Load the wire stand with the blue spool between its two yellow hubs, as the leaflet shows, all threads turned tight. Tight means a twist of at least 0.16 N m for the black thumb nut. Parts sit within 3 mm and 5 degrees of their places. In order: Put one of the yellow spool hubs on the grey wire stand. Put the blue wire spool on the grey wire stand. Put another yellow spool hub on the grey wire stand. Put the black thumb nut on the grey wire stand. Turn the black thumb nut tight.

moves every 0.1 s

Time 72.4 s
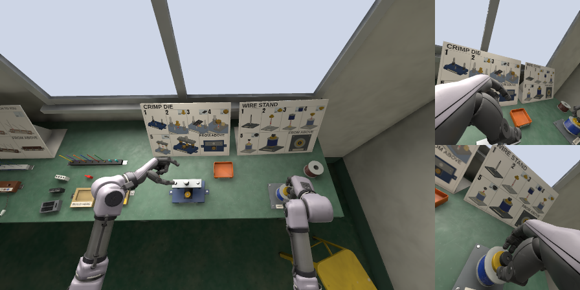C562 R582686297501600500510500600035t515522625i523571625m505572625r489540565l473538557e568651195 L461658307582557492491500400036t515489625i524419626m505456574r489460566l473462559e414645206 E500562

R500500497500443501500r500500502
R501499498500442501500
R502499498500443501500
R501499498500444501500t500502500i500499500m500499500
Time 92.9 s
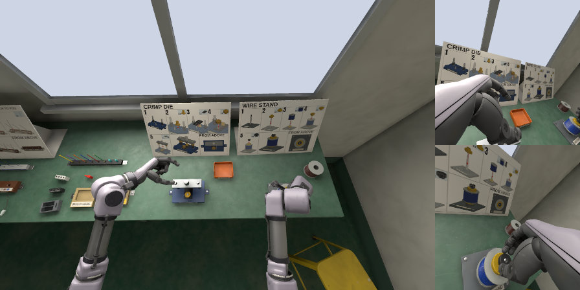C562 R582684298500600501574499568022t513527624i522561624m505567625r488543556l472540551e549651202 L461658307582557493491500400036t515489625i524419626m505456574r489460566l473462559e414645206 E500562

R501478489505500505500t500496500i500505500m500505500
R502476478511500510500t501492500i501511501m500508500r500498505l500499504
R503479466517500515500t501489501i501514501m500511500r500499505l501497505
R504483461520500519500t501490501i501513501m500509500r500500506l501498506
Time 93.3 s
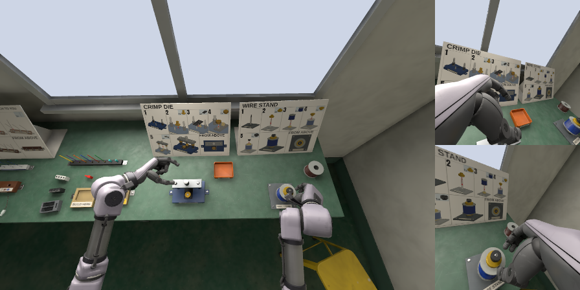C562 R582674290486598517574499567037t514521623i523571625m505575625r488541559l473539554e556650188 L461658307582557492491500400036t515489625i524419626m505456574r489460566l473462559e414645206 E500562

R503486461519499519500m500505501r500499506l500499504
R502488467517499516500m500501500l500500503
R501491477512500512500r500499503l500500502
R500495485508500509500i500501500
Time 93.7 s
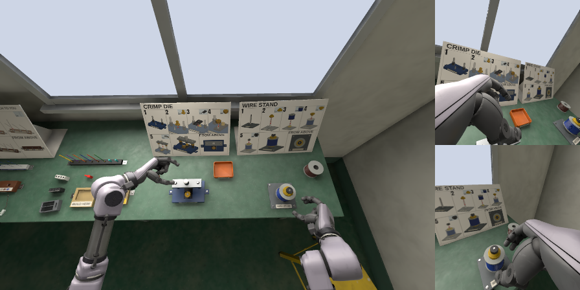C562 R583668277465585539574500567050t514514624i523579625m505580625r489540565l473538559e580635160 L461658307582557492491500400036t515489625i524419626m505456574r489460566l473462559e414645206 E500562

R499498494504500505500r500500501l500500501
R499500498
hold
hold
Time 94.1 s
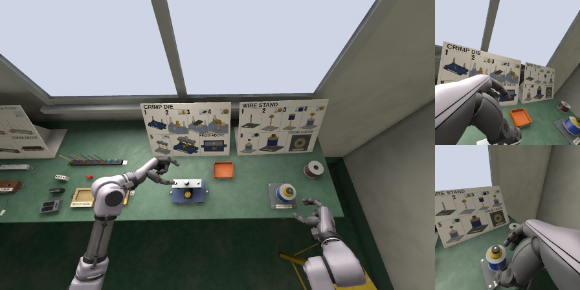C562 R582668276461582542574500567050t514514624i523579625m505580625r489540566l473538559e584631157 L461658307582557493491500400036t515489625i524419626m505456574r489460566l473462559e414645206 E500562

hold
hold
hold
hold
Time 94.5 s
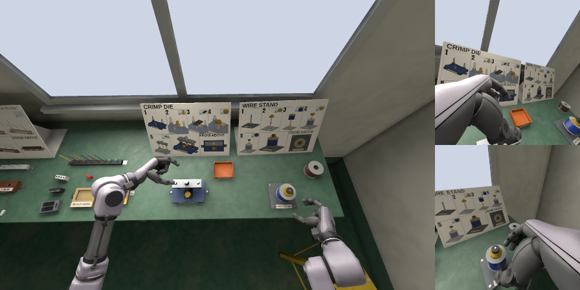C562 R582668276461582542574500567050t514514624i523579625m505580625r489540566l473538559e584631157 L461658307582557493491500400036t515489625i524419626m505456574r489460566l473462559e414645206 E500562

hold
hold
hold
hold
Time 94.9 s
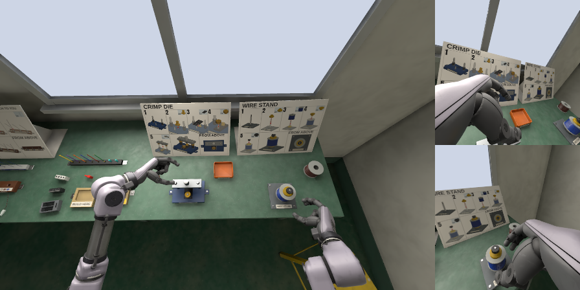C562 R582668276461582542574500568050t514514624i523579625m505580625r489540566l473538559e584631157 L461658307582557493491500400036t515489625i524419626m505456574r489460566l473462559e414645206 E500562

done
